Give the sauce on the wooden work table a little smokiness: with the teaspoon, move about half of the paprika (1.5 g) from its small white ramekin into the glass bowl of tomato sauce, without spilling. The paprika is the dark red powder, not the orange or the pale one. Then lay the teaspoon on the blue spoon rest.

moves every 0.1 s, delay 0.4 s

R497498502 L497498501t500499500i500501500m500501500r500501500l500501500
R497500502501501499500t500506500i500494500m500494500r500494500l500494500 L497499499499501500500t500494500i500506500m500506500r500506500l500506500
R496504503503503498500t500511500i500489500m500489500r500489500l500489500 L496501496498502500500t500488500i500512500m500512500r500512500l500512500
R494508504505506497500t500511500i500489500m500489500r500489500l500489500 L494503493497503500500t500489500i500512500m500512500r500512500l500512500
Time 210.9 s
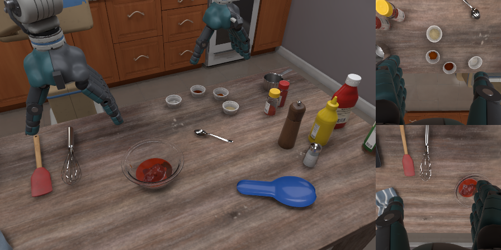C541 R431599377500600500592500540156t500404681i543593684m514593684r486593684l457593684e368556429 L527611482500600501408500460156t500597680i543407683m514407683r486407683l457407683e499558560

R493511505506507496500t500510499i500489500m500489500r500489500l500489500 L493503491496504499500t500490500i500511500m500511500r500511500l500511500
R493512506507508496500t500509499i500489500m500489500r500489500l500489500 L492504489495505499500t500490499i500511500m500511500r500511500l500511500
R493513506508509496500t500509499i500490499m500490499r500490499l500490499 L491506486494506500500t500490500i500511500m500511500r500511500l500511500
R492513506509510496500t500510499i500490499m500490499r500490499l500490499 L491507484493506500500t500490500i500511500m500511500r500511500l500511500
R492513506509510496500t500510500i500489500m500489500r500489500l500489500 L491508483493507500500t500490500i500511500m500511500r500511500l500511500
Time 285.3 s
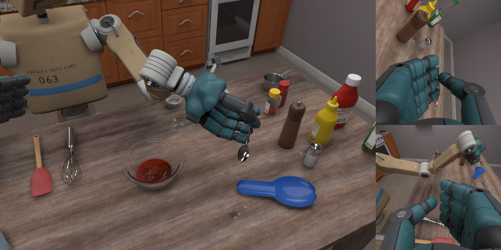C541 R396588386577544546551500414005t500483680i543514683m514514683r486514683l457514683e312623396 L538611386586548483530425441000t500514680i543490683m514490683r486490683l457490683e468632461

Rl500501500 L514507497499501500500
Rl500501500 L526515494498501501500
Rl500501500 L535522492498501501500
Rl500501500 L539527491498502501500
Rl500501500 L540529491498502502500
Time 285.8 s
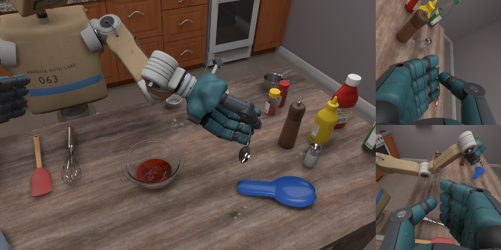C541 R396588386577544546551500414005t500483680i543514683m514514683r486514683l457514683e312623396 L540612386586548483530425441000t500514680i543490683m514490683r486490683l457490683e468632461

Rl500501500 L537530492498502502500
Rl500501500 L532529493497502501500
Rl500501500 L525528495
Rl500501500 L519525497498502500500
Rl500501500 L512519499
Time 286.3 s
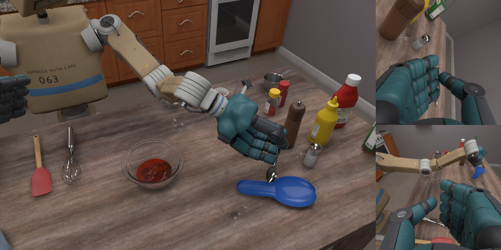C541 R396588386577544546551500414005t500483680i543514683m514514683r486514683l457514683e312623396 L560626380584550480531424443000t500514680i543490683m514490683r486490683l457490683e473629463

Rl500501500 L507515501499501501500
Rl500501500 L503511502
Rl500501500 L500506503499501500500
Rl500501500 L497503504
Rl500501500
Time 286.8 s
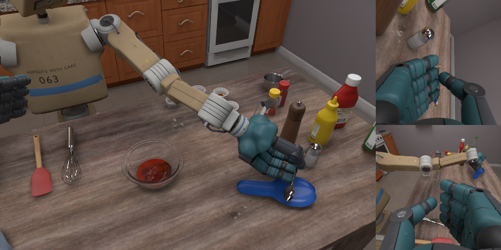C541 R396588386577544546551500414005t500483680i543514683m514514683r486514683l457514683e312623396 L572641376583550477531423444000t500514680i543490683m514490683r486490683l457490683e474623463

Rl500501500
Rl500501500
Rl500501500
Rl500501500 L495499508500499501500
Rl500501500 L495500510500499502500
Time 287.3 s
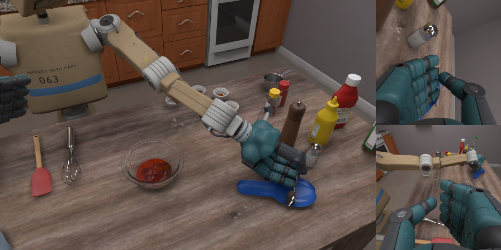C541 R396588386577544546551500414005t500483680i543514683m514514683r486514683l457514683e312623396 L574644376583551476531423444000t500514680i543490683m514490683r486490683l457490683e473620462

Rl500501500 L496500510500499502500
Rl500501500 L496501509
Rl500501500
Rl500501500
Rl500501500 Lm500505498r500500501l500503499
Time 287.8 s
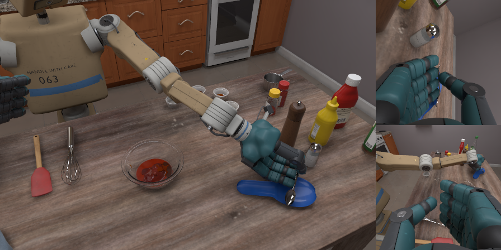C541 R396588386577544546551500414005t500483680i543514683m514514683r486514683l457514683e312623396 L573645377582552477533424445000t500514680i543490683m514490683r486490683l457490683e474620462

Rl500501500 L496498505501500500500
Rl500501500
Rl500501500
Rl500501500
Rl500501500 Lt500497499i500502499m500502499l500502499
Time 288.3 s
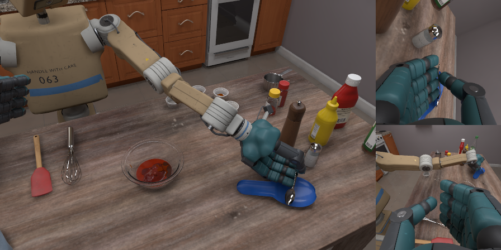C541 R396588386577544546551500414005t500483680i543514683m514514683r486514683l457514683e312623396 L574645377582553477534424445000t500514680i543490683m514490683r486490683l457490683e474621463

Rl500501500 L496498504t500501500i500499500m500499500l500499500
Rl500501500 L496497504499500499500r500499500
Rl500501500 L495495504499501499500t500502500i500498500m500498500r500498500l500498500
Rl500501500 L496497505t500502500i500497500m500497500r500497500l500497500
Rl500501500 L498494504499501499500t500504500i500496500m500496500r500496500l500496500
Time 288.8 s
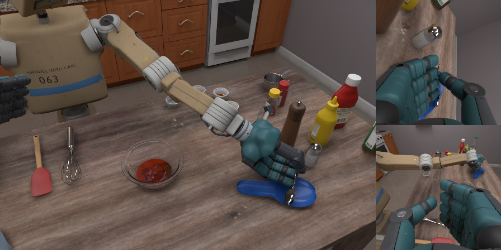C541 R396588386577544546551500414005t500483680i543514683m514514683r486514683l457514683e312623396 L574645377582553478534424444000t500514680i543490683m514490683r486490683l457490683e474620462

Rl500501500 L497494504t500510500i500490500m500489500r500490500l500490500
Rl500501500 L497495504t500515501i500487500m500487500r500487500l500487500
Rl500501500 L497494504499501499500t500517501i500486500m500486500r500486500l500486500
Rl500501500 L496495505499501498500t500513500i500488500m500488500r500488500l500488500
Rl500501500 L497497505
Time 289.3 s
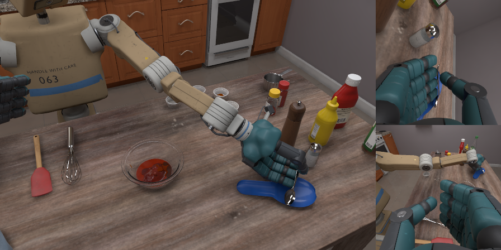C541 R396588386577544546551500414005t500483680i543514683m514514683r486514683l457514683e312623396 L574645376582552476533423445004t500517680i543487684m514487684r486487684l457487684e474619462

R499498501l500501500 L497495503
Rl500501500 L496494504499501499500
Rl500501500 L495495505
Rl500501500 L497497506
Rl500501500 L497494504499501499500
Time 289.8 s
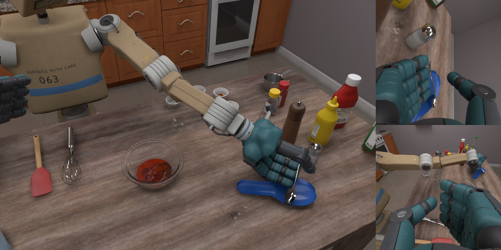C541 R396588386577544546551500414005t500483680i543514683m514514683r486514683l457514683e312623396 L575643375583551475531422445040t500534680i543468684m514468684r486468684l457468684e474619462

Rl500501500 L495496505
Rl500501500
Rl500501500 L496497505
Rl500501500
Rl500501500
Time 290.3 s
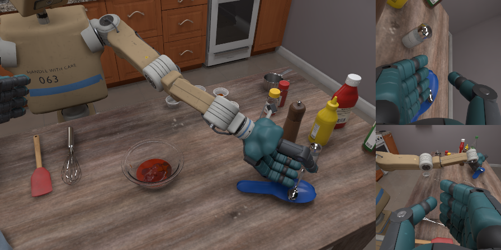C541 R396588386577544546551500414005t500483680i543514683m514514683r486514683l457514683e312623396 L575642375583549473529421446042t500536680i543467684m514467684r486467684l457467684e474618462

Rl500501500
Rl500501500
Rl500501500 L494496506
Rl500501500 L491489507500499500500
Rl500501500 L487481507
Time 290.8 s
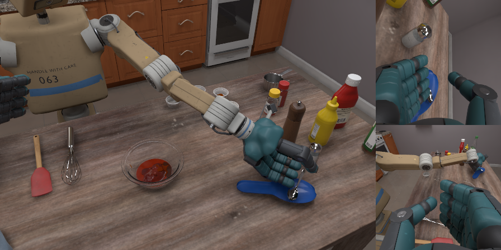C541 R396588386577544546551500414005t500483680i543514683m514514683r486514683l457514683e312623396 L575642375583549473529421446042t500536680i543467684m514467684r486467684l457467684e474619462

Rl500501500 L481472508499498499500
Rl500501500 L476467510499497500500
Rl500501500 L470462510500496500500
Rl500501500 L465460511500495500500
Rl500501500 L462462511500496500500
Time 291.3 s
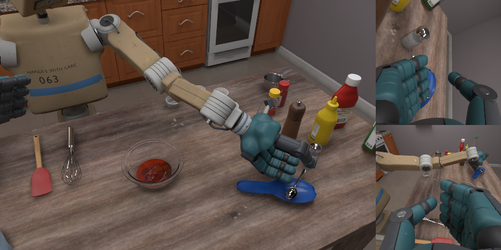C541 R396588386577544546551500414005t500483680i543514683m514514683r486514683l457514683e312623396 L572636375583549474530421446042t500536680i543467684m514467684r486467684l457467684e475621463

Rl500501500 L464466512500497500500
Rl500501500 L470474511
Rl500501500 L479482508
Rl500501500 L490491505501499500500
Rl500501500
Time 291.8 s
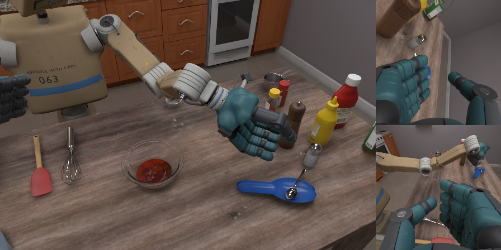C541 R396588386577544546551500414005t500483680i543514683m514514683r486514683l457514683e312623396 L555617381585549478532421448042t500536680i543467684m514467684r486467684l457467684e473626463

Rl500501500 L499499502
Rl500501500
Rl500501500
Rl500501500
Rl500501500
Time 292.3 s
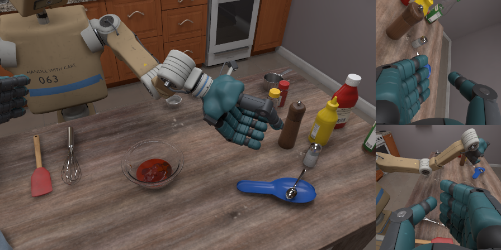C541 R396588386577544546551500414005t500483680i543514683m514514683r486514683l457514683e312623396 L548611383585549480533421448042t500536680i543467684m514467684r486467684l457467684e472627462

Rl500501500
Rl500501500
Rl500501500
Rl500501500
Rl500501500
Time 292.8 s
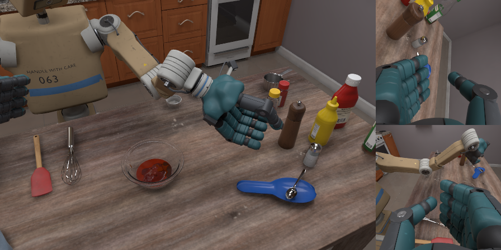C541 R396588386577544546551500414005t500483680i543514683m514514683r486514683l457514683e312623396 L548611383585549480533421448043t500536680i543467684m514467684r486467684l457467684e471627462

Rl500501500
Rl500501500
Rl500501500
Rl500501500
Rl500501500
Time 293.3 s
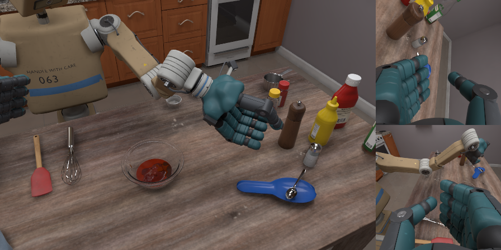C541 R396588386577544546551500414005t500483680i543514683m514514683r486514683l457514683e312623396 L548611383585549480533421448043t500536680i543467684m514467684r486467684l457467684e471627462

Rl500501500
Rl500501500
Rl500501500
Rl500501500
Rl500501500
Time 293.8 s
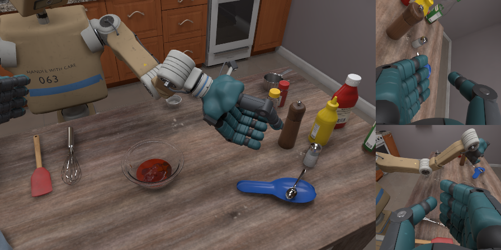C541 R396588386577544546551500414005t500483680i543514683m514514683r486514683l457514683e312623396 L548611383585549480533421448043t500536680i543467684m514467684r486467684l457467684e471627462

Rl500501500
Rl500501500
Rl500501500
Rl500501500
Rl500501500
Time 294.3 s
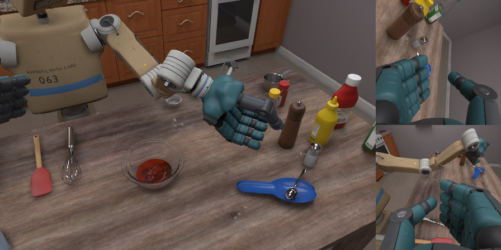C541 R396588386577544546551500414005t500483680i543514683m514514683r486514683l457514683e312623396 L548611383585549480533421448043t500536680i543467684m514467684r486467684l457467684e471627462

Rl500501500
Rl500501500
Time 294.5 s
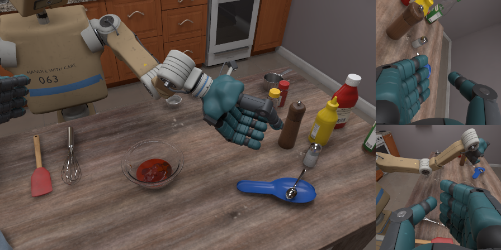C541 R396588386577544546551500414005t500483680i543514683m514514683r486514683l457514683e312623396 L548611383585549480533421448043t500536680i543467684m514467684r486467684l457467684e471627462

Rl500501500
Rl500501500
Rl500501500
Rl500501500
Rl500501500
Rl500501500
Rl500501500
Rl500501500
Rl500501500
Rl500501500
Rl500501500
Rl500501500
Rl500501500
Rl500501500
Rl500501500
done
